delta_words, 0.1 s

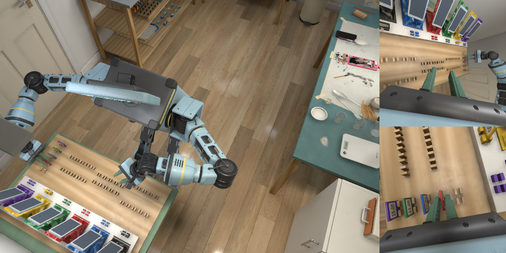R -795 1380 610, 38 90 -20, -44 -1 -90, 14. L -324 1170 436, -72 69 -1, -56 -57 60, 30. Base. Camera 1417, -1 86 51, 100 1 0

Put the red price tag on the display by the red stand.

R right 0 close 14 L right 0 tipaway 0 B500500500
